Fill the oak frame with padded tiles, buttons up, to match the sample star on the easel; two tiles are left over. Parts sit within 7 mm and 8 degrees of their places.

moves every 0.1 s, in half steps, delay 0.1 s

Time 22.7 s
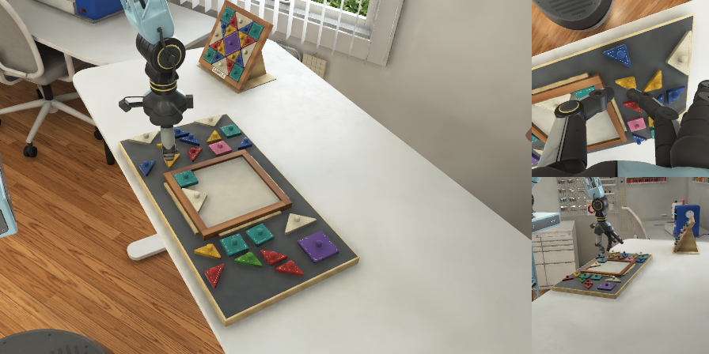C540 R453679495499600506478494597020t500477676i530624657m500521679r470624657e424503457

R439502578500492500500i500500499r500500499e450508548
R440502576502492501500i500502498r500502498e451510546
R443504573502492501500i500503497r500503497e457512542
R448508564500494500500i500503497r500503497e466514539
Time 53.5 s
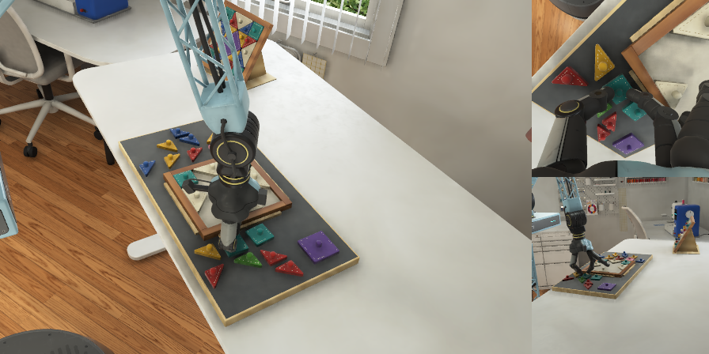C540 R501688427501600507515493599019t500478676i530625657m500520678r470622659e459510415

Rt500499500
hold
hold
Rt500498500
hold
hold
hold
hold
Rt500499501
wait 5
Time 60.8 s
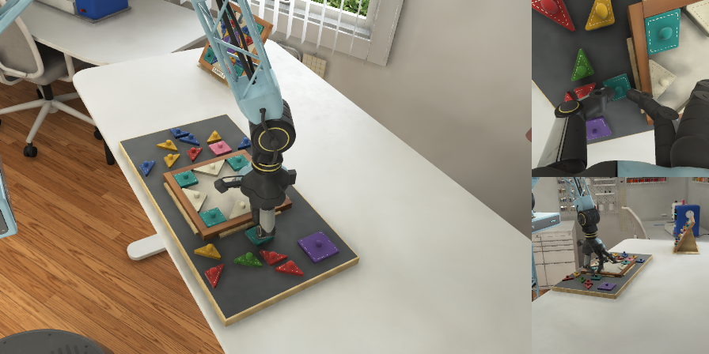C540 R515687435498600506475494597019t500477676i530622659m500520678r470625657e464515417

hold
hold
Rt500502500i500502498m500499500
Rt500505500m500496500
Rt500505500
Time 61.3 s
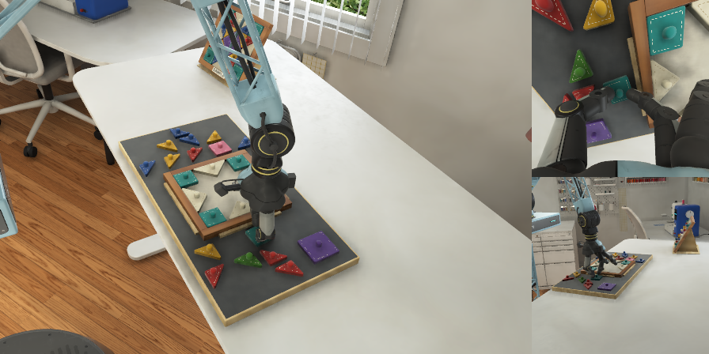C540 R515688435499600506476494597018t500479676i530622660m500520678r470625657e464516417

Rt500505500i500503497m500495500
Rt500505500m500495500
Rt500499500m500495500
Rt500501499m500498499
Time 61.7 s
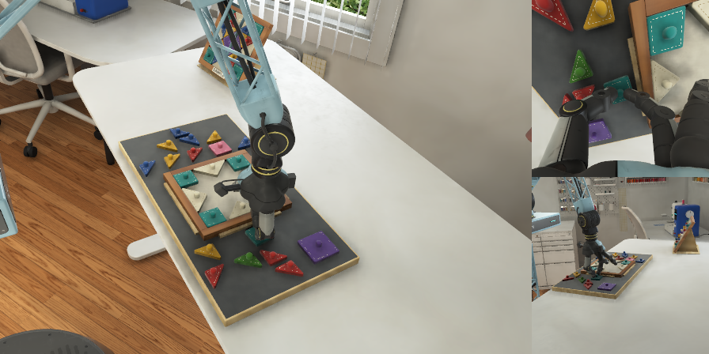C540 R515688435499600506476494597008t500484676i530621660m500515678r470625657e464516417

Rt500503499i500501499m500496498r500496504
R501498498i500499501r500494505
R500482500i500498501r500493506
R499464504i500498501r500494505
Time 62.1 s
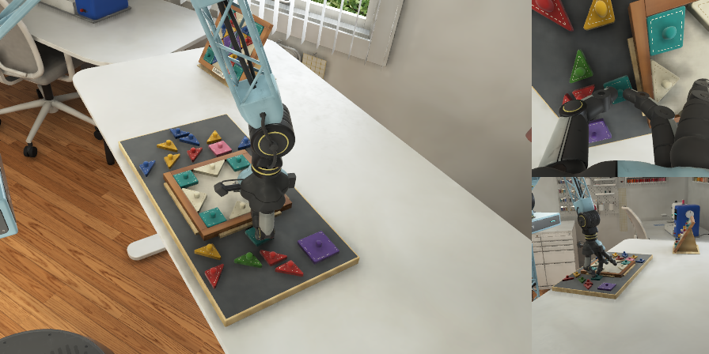C540 R515686435498600506476494597008t500483676i530619662m500514678r470619662e463515417

R502452522500502500500i500498501r500493505
R507450545500504500500i500494504r500495503
R511468574500508500500
R512488594500508500500i500495504r500498502
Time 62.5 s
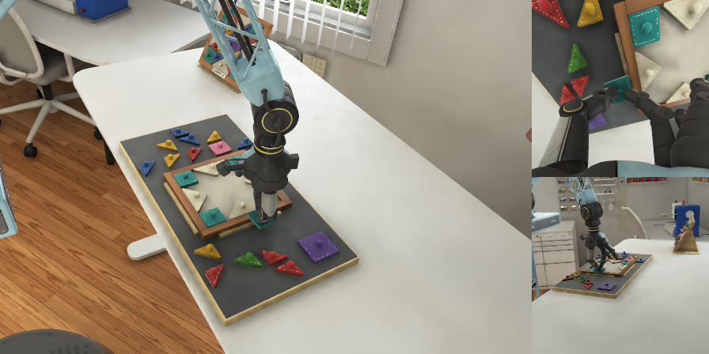C540 R516677442499600506478494597008t500484676i530614665m500514678r470613666e458510419

R512502599500508500500
R512508588500508500500e500522564
R508518558t500503499r500500499
R503526531500502500500
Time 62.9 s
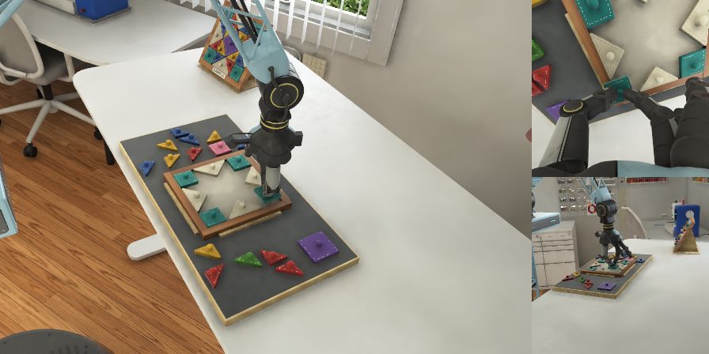C540 R519679463499600506484494599008t500484676i530611668m500514678r470611668e458515435

R503518510r500500499
Rr500499501
hold
hold
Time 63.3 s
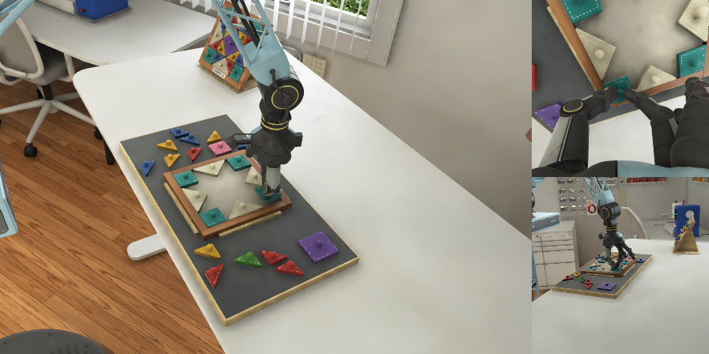C540 R519681464499600506484494599008t500484676i530611668m500514678r470611667e459516436

R499502497
R498504495
R497510497
R500514500
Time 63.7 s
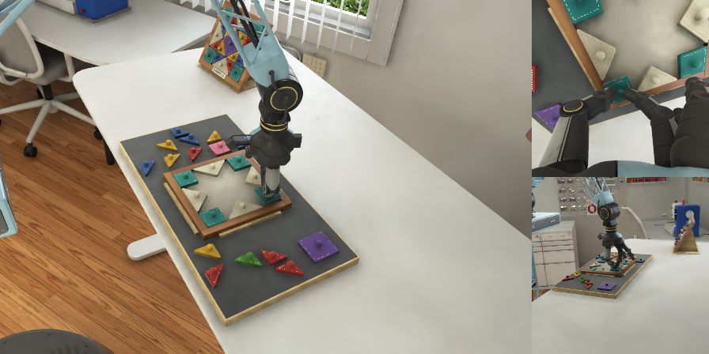C540 R519682463499600506484494599008t500484676i530611668m500514678r470610668e459517436

R502514501
R503512499
R503508499
R504506500
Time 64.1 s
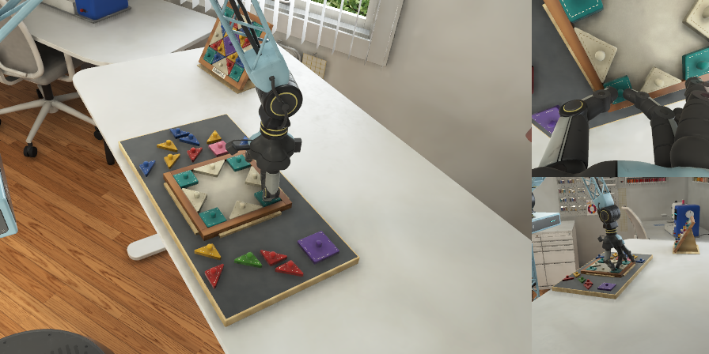C540 R519685463499600506484494599008t500484676i530611668m500514678r470610668e461519436

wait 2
R500500500t500502499
Rt500501500m500499500
Rt500499500m500501500
R500498500
Rt500499500m500501500
R500496500t500498500m500501500
R501484498t500497500m500503500
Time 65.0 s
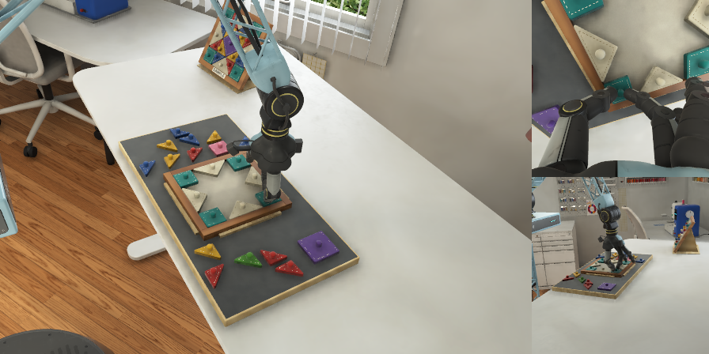C540 R520685463499600506484494599010t500483676i530611668m500516678r470610668e461519436

R502474490500496500500t500495500i500505496m500504500r500505496
R508474462500486500500i500509493r500510493
R516482433500478500500i500510492r500511492
R524492413500472500500i500508493r500508494
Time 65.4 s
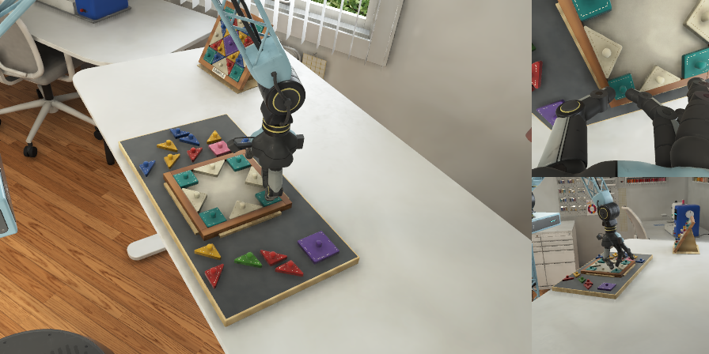C540 R521680458499600506477494597018t500478676i530617663m500520678r470618663e461515429

R523496408500470500500i500506495r500504496
R523498408500470500500e518500434
R524498407500470500500r500503497e515502435
R525500409500470500500r500503497
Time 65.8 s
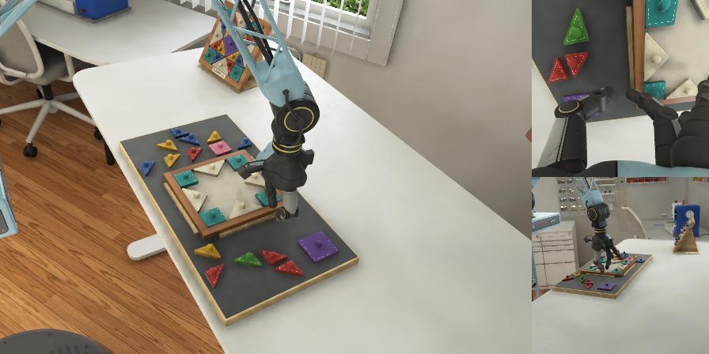C540 R525679441498600506459494591019t500478676i530624657m500520678r470621661e464515417

R523502408500470500500r500503497
R521506414500472500500r500503497
R519512422498476499500r500503497
R514518445498482499500r500503497
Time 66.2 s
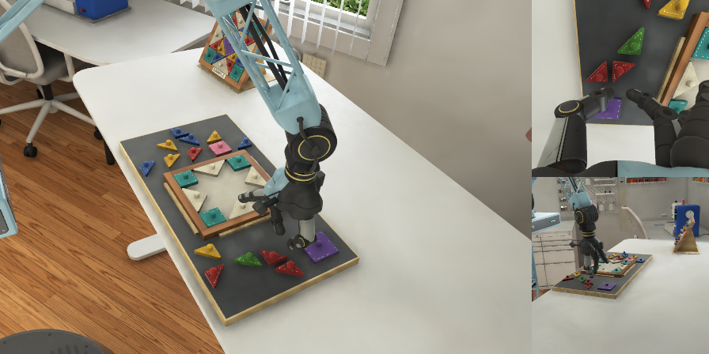C540 R530680419496600505437494578019t500478676i530625657m500520678r470619662e468517400

R509522471500488500500r500503497
R504514489r500507494
R499506497
Rr500508493
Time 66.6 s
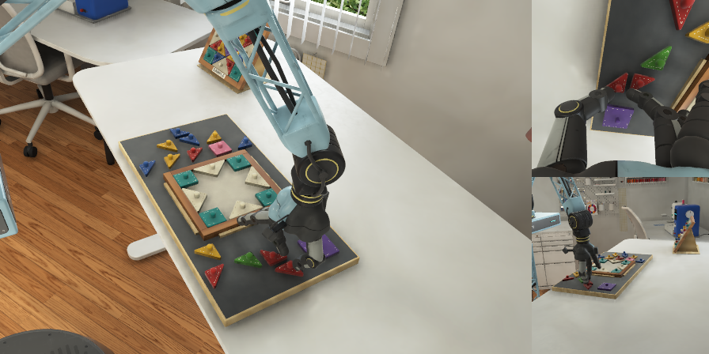C540 R532684413496600505432493573019t500478676i530625657m500520678r470620661e470519396

Rr500503497
R500502500
R500510500
R498520499
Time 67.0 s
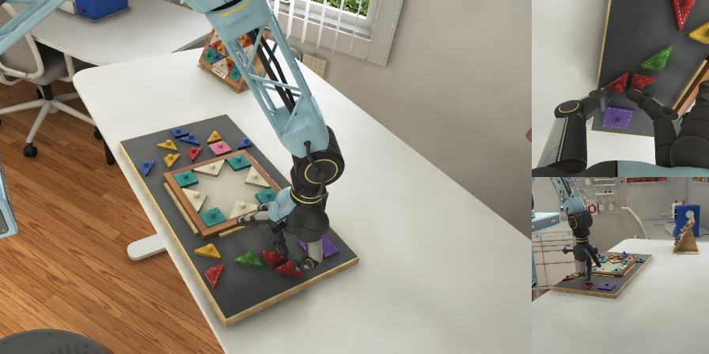C540 R532684413496600505432494573019t500478676i530625657m500520678r470625657e470520396

R498520499
R498514499
hold
R500502500
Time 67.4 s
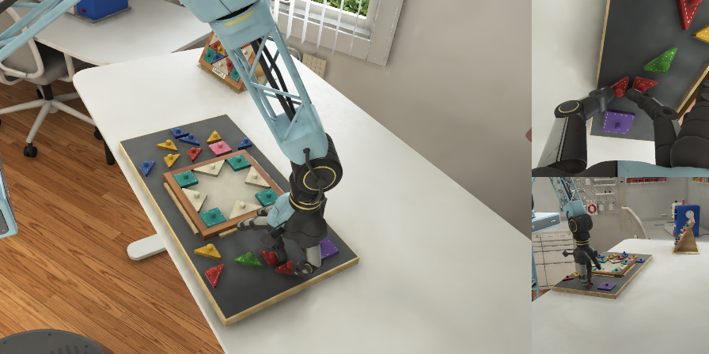C540 R532688413496600505432494573019t500478676i530625657m500520678r470625657e472522396

hold
Rt500499500
Rt500501500m500498500
Rt500505500m500495500
Rm500495500
Rm500495500
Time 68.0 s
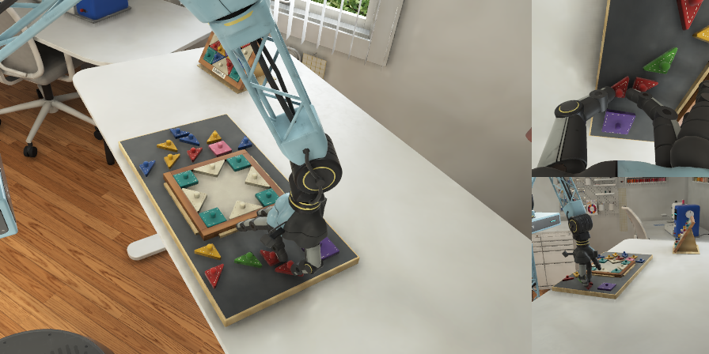C540 R532688413496600505432494573016t500479676i530625657m500518678r470625657e472522396

Rm500494500
Rt500500501m500499499
Rt500503499i500497503m500496498r500496503
Ri500493506r500493506
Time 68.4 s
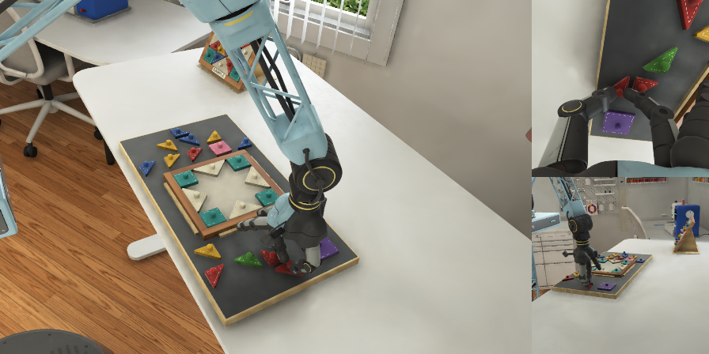C540 R532688413496600505432494573009t500482676i530624657m500515678r470624658e472522396

R500498500i500493506m500495499r500493506
R500484500500502500500t500503499i500495504m500495498r500493505
R497468501500508500500i500495504r500493505
R488460508500520500500r500494504
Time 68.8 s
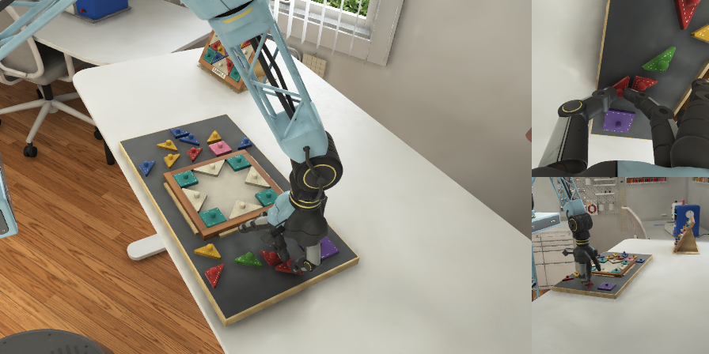C540 R531685413496600505434494575008t500483676i530617664m500514678r470614665e470519397

R480460518500530500500i500496502m500496499e470466529
R471470526499536502500
R463480531499538502500i500498501r500499501
R460488534500538500500i500498502
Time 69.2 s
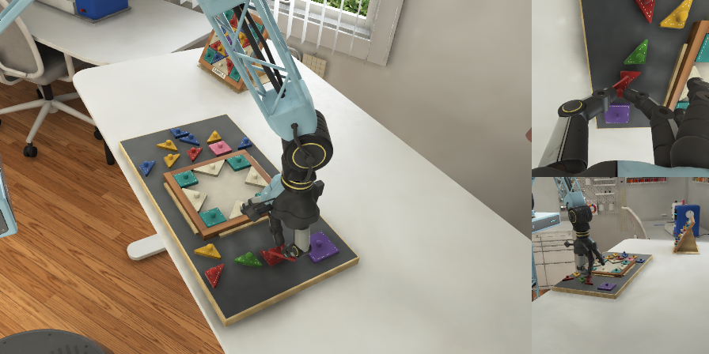C540 R526678418497600505455494589008t500483676i530612666m500514678r470611667e464513403

R459492536500538500500
R459496536499536502500
R459500536501536503500
R459500536502538501500
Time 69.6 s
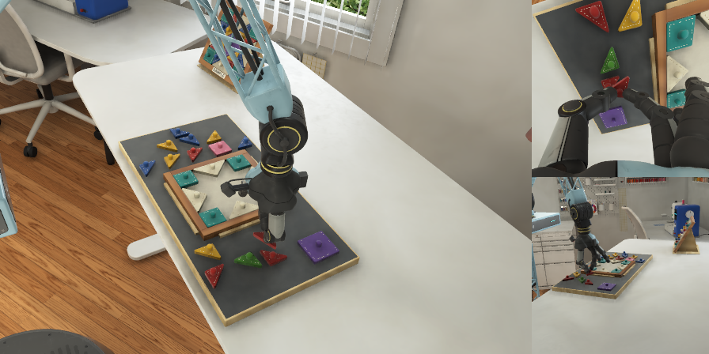C540 R517677426498600506482494598008t500483676i530611668m500514678r470611668e459509411

R459500536500538500500
R459500536500538500500
R461500537500538500500
R460500534500538500500
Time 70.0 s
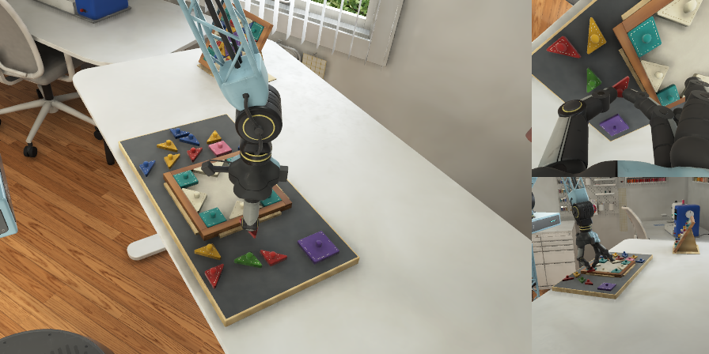C540 R508677434501600506511494599008t500483676i530611668m500514678r470611668e453506420

R459500536500536500500
R459500536499536502500
R459500536501538503500
R459500536502538501500e468492546
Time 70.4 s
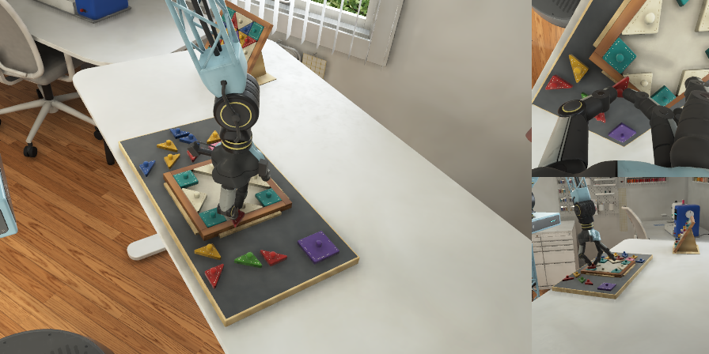C540 R500677441502600506536494593008t500483676i530611668m500514678r470611668e449504426

R459500536500538500500e465492549
R459500536500538500500
R459502536500536500500
R460504534500536500500
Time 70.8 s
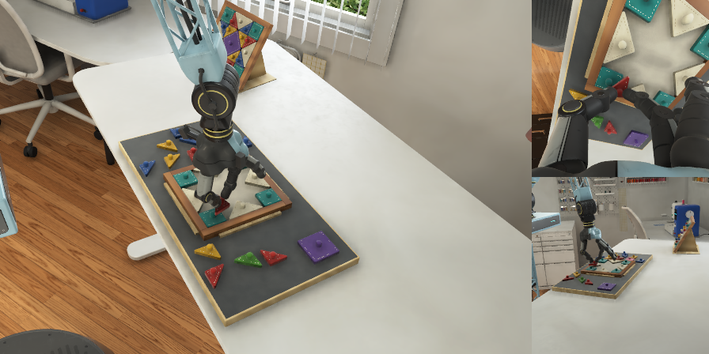C540 R490677450504600505564494577008t500483676i530610668m500514678r470611668e441502438

R465508532500534500500
R475518523499524502500
R488524510499514502500
R497516503
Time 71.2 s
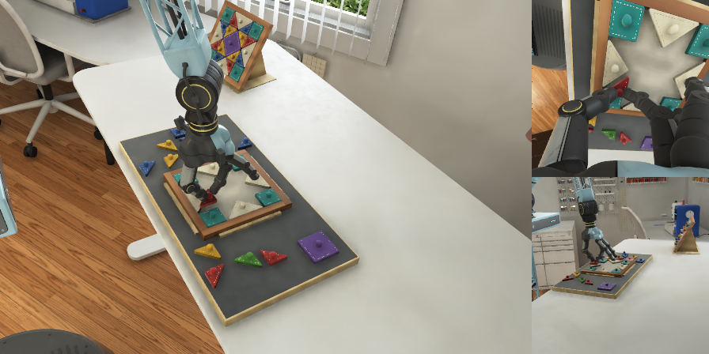C540 R485681454504600504578494563008t500483676i530610668m500514678r470611668e438504445

hold
hold
R500500500
hold
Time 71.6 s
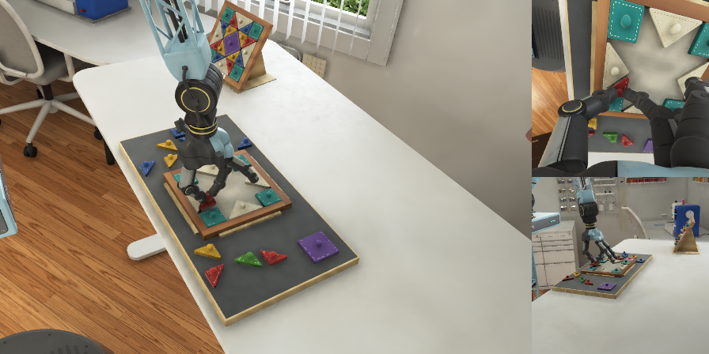C540 R484681455504600504578494563008t500483676i530610668m500514678r470611668e439504445

R503502503500502500500
R505504504
R503510503500502500500
R500514500
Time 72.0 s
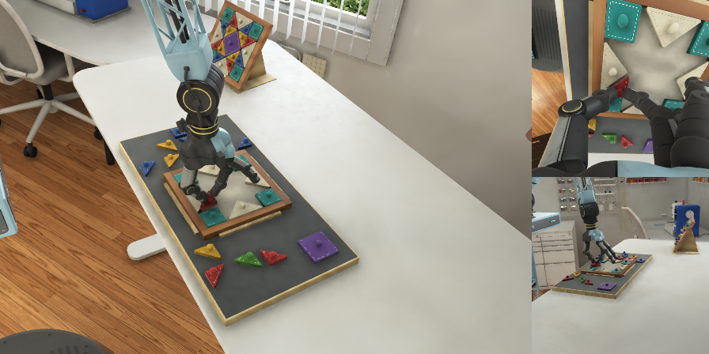C540 R485682455504600504578494562008t500483676i530610668m500514678r470611668e439505445

R499514497
R499510497
R498508495
R496506494
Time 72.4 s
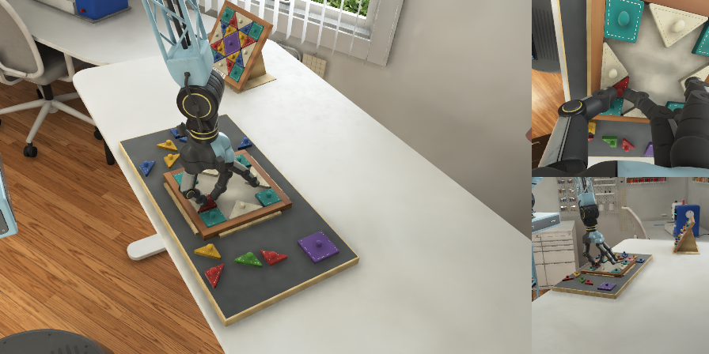C540 R485685455504600504579494562008t500483676i530610668m500514678r470611668e442507445

hold
hold
hold
R499500497t500501499m500498499
Rt500499500m500499500
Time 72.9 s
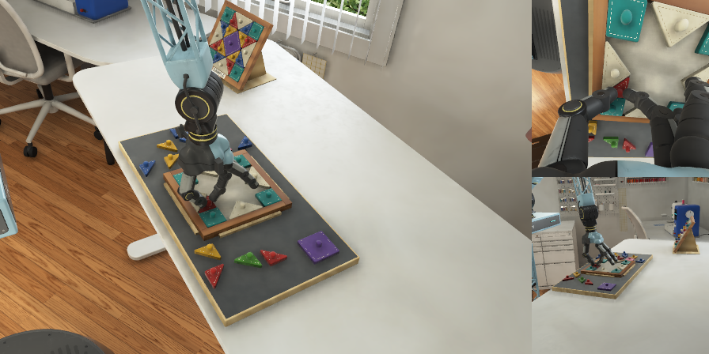C540 R485685454504600504579494562008t500483676i530610668m500514678r470611668e443507445

R500500500m500501500
Rt500499500
R500498500t500499500m500501500
R501494498t500498500m500502500
R500482496t500495500i500501499m500505500r500501499
R501472485t500496500i500507495m500505500r500507495
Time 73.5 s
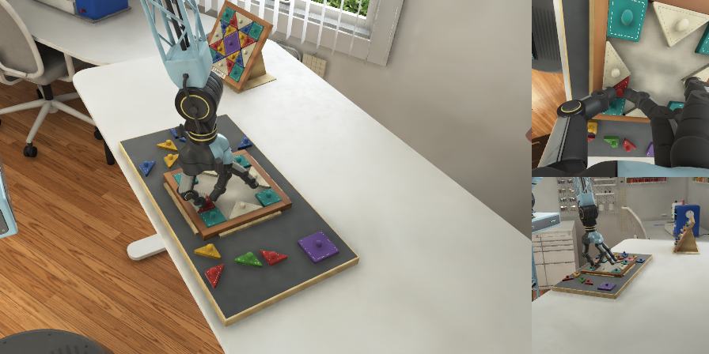C540 R484684454504600504579494562012t500481676i530610668m500516678r470611668e441506444

R507474452t500498500i500510492r500510492
R514484418i500510492r500510492
R516494399500498500500i500507494r500507494
R515498397i500505496r500505497
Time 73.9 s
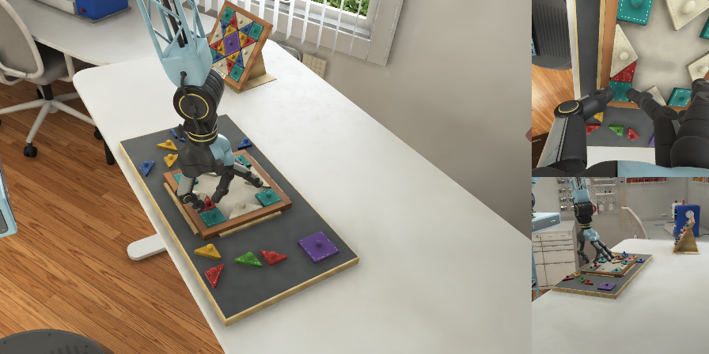C540 R486680444505600504579494562019t500478676i530619661m500520678r470620661e441502437

R515500397e527496427
R516502395e525498428
R515504397500498500500e525502428
R513508407e525506433
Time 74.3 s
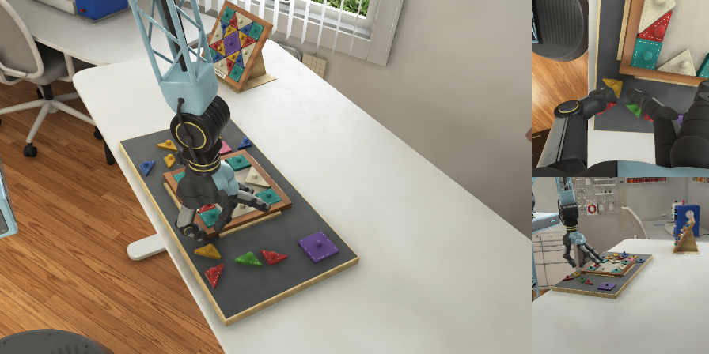C540 R489680422505600504578494562020t500478676i530624657m500520678r470624657e447501420

R510518433e528512448
R506524462e527516467
R503516486e516512487
hold
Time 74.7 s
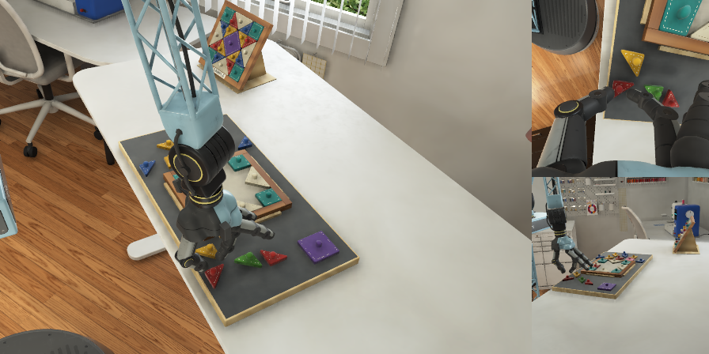C540 R491684406504600504577494563020t500478676i530624657m500520678r470624657e454504407

R498500499r500501500
hold
R500502500
R502510505
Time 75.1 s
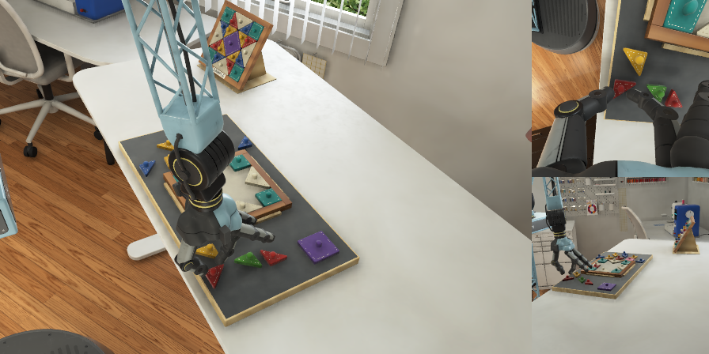C540 R491684406505600504577494563020t500478676i530624657m500520678r470625657e454504407

R504520508
R503520503
R500514500
hold
